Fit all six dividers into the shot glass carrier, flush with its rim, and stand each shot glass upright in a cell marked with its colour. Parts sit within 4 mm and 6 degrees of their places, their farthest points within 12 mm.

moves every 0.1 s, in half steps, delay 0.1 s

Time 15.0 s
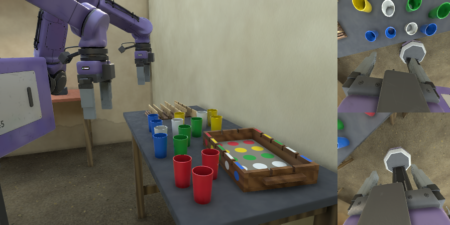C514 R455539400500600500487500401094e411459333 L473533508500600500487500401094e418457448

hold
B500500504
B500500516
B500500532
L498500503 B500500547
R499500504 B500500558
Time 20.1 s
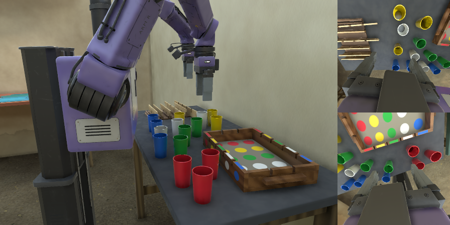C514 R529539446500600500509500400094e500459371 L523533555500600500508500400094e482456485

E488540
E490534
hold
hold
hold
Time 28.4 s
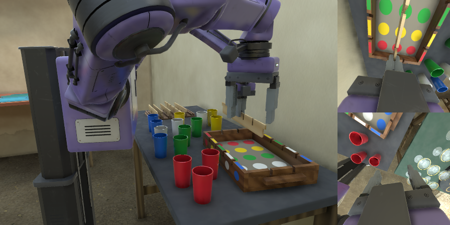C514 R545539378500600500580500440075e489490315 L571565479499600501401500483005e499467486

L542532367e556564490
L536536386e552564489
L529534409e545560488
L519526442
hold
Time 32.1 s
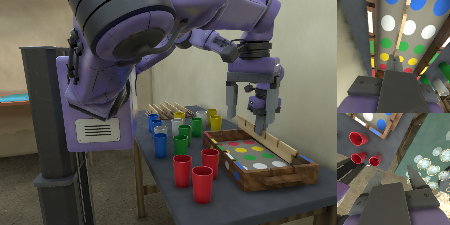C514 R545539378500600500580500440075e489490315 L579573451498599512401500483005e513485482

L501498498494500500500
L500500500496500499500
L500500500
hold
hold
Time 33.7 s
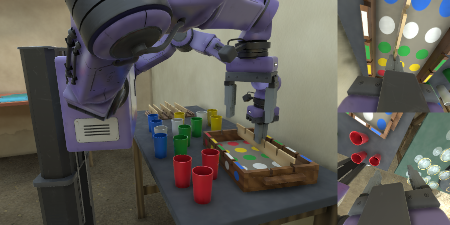C514 R544539378500600500580500440075e489490315 L579582451499600508401501483005e515488483

Le509518505
hold
hold
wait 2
L500506500
L500498500
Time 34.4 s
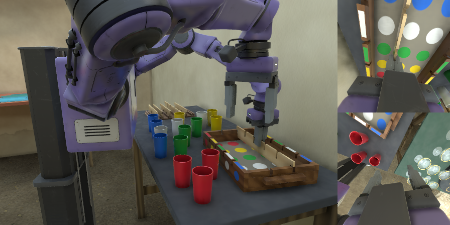C514 R544539378500600500580500440075e489490315 L579584451499600508401500483005e516490484

L500496500
L500494500
hold
hold
hold
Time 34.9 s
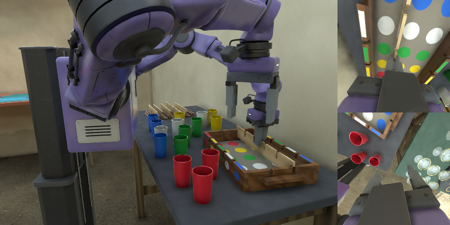C514 R545539378500600500580500440075e489490315 L579584451498600508401500483005e516490484

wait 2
L500498500
L500502500
L500506500
L500510500
L500512500
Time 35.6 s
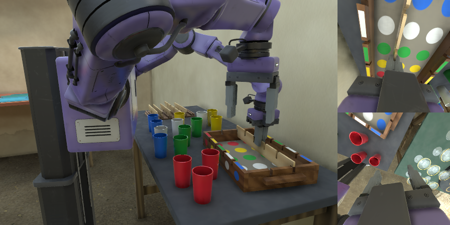C514 R545539378500600500580500440075e489490315 L579584451498600509401500483005e516490483

hold
hold
L499504502
L499496502
L499494502
L500492500
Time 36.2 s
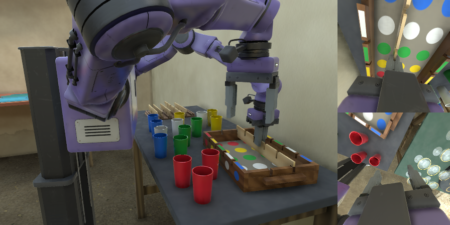C514 R545539378500600500580500440075e489490315 L579584451499600509402500483005e516490483

hold
hold
hold
hold
hold
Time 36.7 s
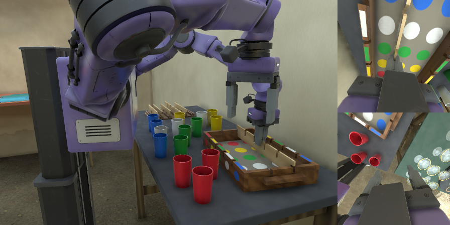C514 R545539378500600500580500440075e489490315 L580583451498600509401500483005e516490484

L497498500
L497502500
L497506500
L497512500501500498500
hold
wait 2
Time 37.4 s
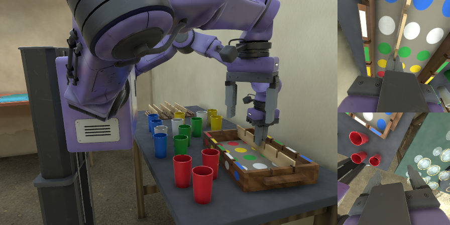C514 R545539378500600500580500440075e489490315 L580584451500600509402501483005e516490483

hold
hold
L498500499
L498494499
L498490499
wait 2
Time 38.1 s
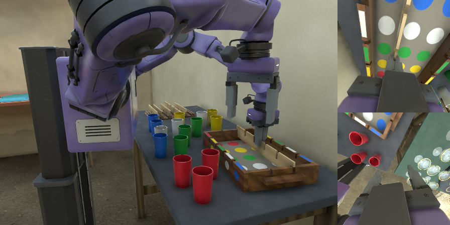C514 R545539378500600500580500440075e489490315 L580584451499600509401501483005e515489483

hold
L497488500
L496488499
L496492499
L496496499
L496500499
L496504499
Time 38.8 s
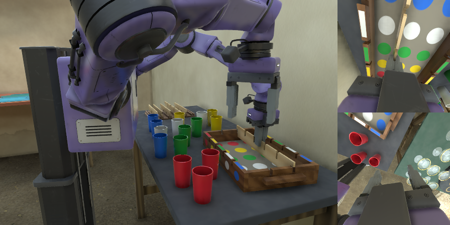C514 R545539378500600500580500440075e489490315 L580584451499600509401501483005e515489483

L496506499500502503500
hold
hold
hold
L494506500499500502500
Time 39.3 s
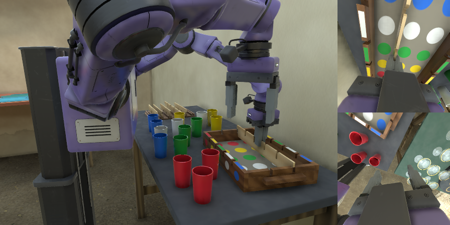C514 R545539378500600500580500440075e489490315 L580584451499600509401501484005e516490483

hold
hold
hold
L496498499
L496490499
L496488499
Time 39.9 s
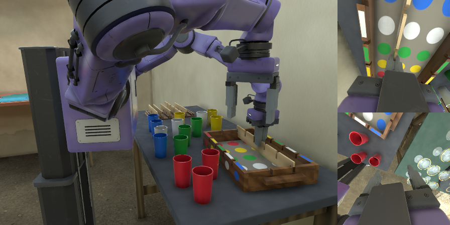C514 R545539378500600500580500440075e489490315 L580584451499600509401501483005e516489483

L496486499
hold
hold
hold
hold
hold
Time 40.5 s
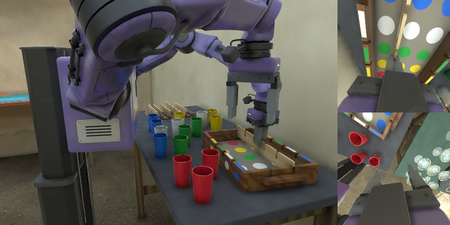C514 R545539378500600500580500440075e489490315 L579584451499600509401500483005e515489483

L497488500
hold
L497490500
L497494500
L497500500
L497504500
L497502500
hold
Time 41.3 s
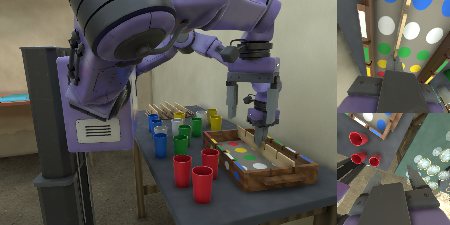C514 R545539378500600500580500440075e489490315 L580584451498600509401500483005e516490483

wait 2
L497494500
L497488500
L497484500
hold
L497482500
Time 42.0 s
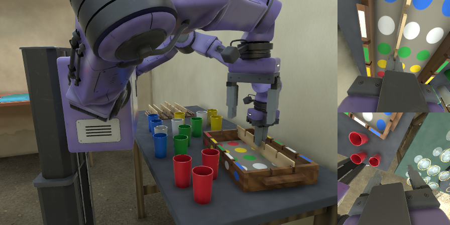C514 R545539378500600500580500440075e489490315 L579584451498600509401500484005e515489483

hold
hold
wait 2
L496488499
hold
L494492498
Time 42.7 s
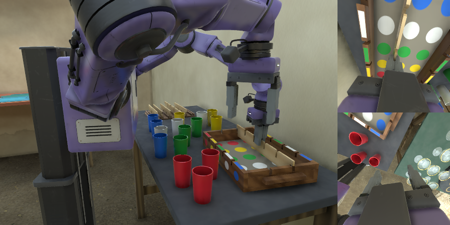C514 R545539378500600500580500440075e489490315 L579583451498600509401500483005e515489483

L494496498
L494502498
L494504498
L496502499
hold
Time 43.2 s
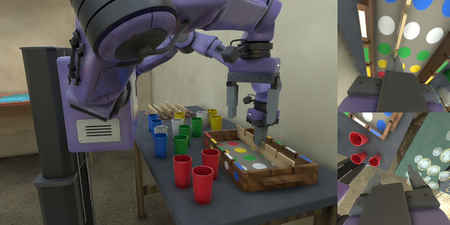C514 R545539378500600500580500440075e489490315 L579584451498600509401500483005e515489483

hold
hold
L494492500
L494486500
L496482499
L496480499
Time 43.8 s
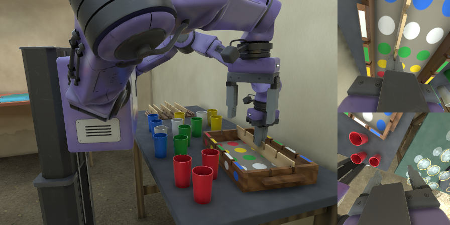C514 R545539378500600500580500440075e489490315 L579584451499600509401500483005e515489483

hold
hold
hold
hold
L497494500500498500500
L497500500
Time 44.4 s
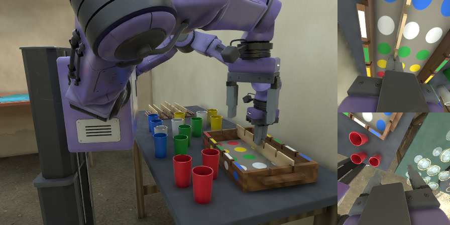C514 R545539378500600500580500440075e489490315 L579583451498600509401500484005e515489483

L497506500
L496512499
L496516499
L496522499
L496526499
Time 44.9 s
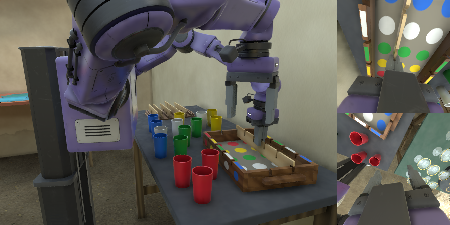C514 R545539378500600500580500440075e489490315 L579583451499600509402501483005e515489483

L496528499
hold
L497522500
hold
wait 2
L496514499
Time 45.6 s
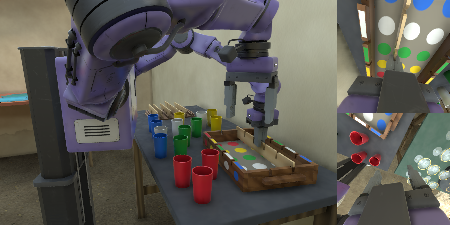C514 R544539378500600500580500440075e489490315 L579584451500600509402501483005e516490483

L496506499
L496508499
L496512499
L496518499
L496526499
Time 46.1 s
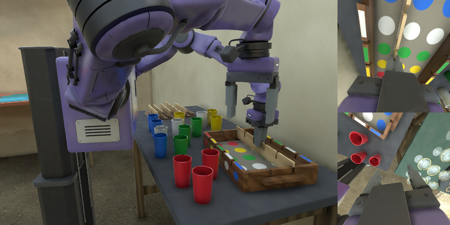C514 R545539378500600500580500440075e489490315 L579584451499600509402501483005e515489483

L496532499
L496536499
L496536499
hold
hold
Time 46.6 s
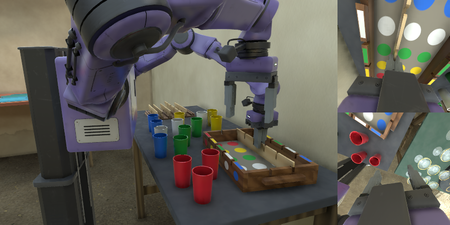C514 R544539378500600500580500440075e489490315 L579586451500600508401501483005e516490483

hold
L493524499
hold
hold
L493522499
L493522499502502504500
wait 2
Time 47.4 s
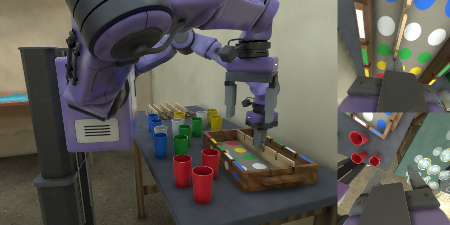C514 R545539378500600500580500440075e489490315 L579586451500600508401501483005e516490483

hold
L493526499
L493528499
L493530499
L493534499
L493536499
L493540499
hold
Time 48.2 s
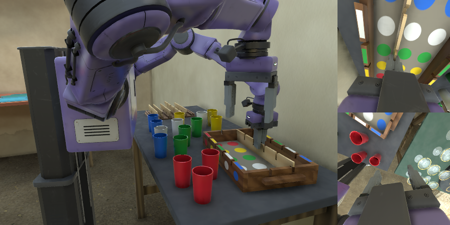C514 R544538378500600500580500440075e489490315 L579586451500600508401502483005e516491483

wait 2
L493530499
L493520499
L493514499
L493508499
L493504499
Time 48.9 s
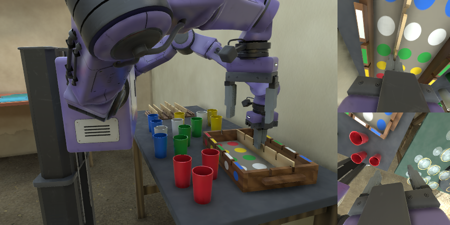C514 R545539378500600500580500440075e489490315 L579586451500600508401501483005e516490483

L493500499
hold
hold
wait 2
L493498496499504502500
L493498496496506502500
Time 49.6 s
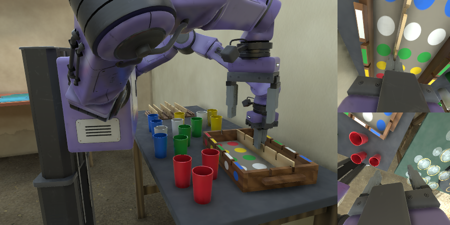C514 R545539378500600500580500440075e489490315 L579586451499600508401501483005e516490483

L493496496494508500500
hold
hold
hold
hold
hold
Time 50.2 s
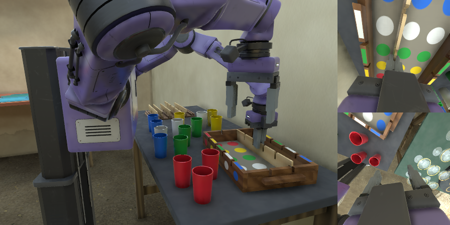C514 R545539378500600500580500440075e489490315 L579586451499600507401500485005e516489484

L497496497497502500500
L500496497497500500500
L500494497497498500500
L500494497497496500500
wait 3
L501496498498498499500
L501500498500498500500
L503502500
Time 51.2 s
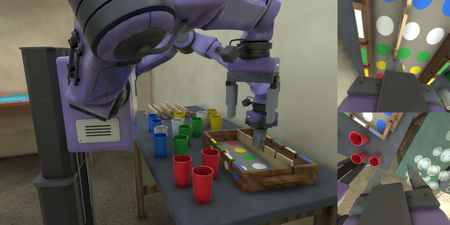C514 R545539378500600500580500440075e489490315 L579586451499600507401500484005e516490484

L503504500
hold
L503504500501498498500
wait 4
L506506500
hold
hold
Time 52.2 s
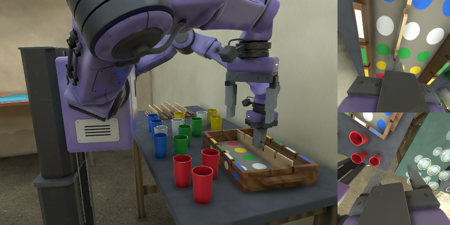C514 R545539378500600500580500440075e489490315 L579586451499600507401500484005e516490484

hold
hold
L507508501
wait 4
L507510501
hold
hold
L507510501
L508512499
hold
hold
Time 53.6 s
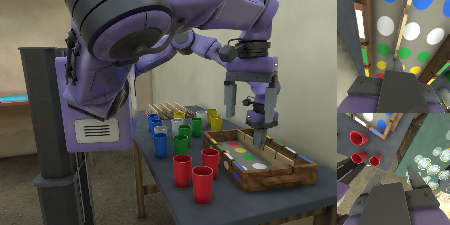C514 R544539378500600500580500440075e489490315 L579586451498600507401500484005e516491484

hold
hold
hold
hold
L510512501
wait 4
L510512501
hold
hold
L508514499
L507518501
L506520500503500500500
L503522500
L501524498
L500526500
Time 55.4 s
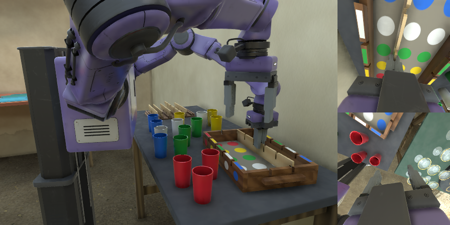C514 R544538378500600500580500440075e489490315 L579586451499600507401500483005e516491483

hold
hold
hold
L500528500504500501500e508516499
L500534500e511522502
L499536502506500502500e511524502
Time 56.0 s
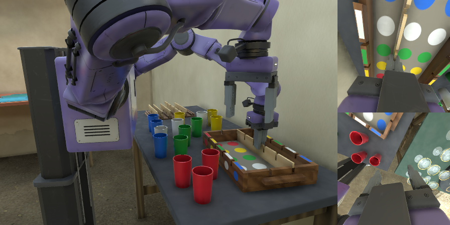C514 R544538378500600500580500440075e489490315 L579587451499600508401500483005e516491483

L499536502e510522504
hold
L500532503
hold
hold
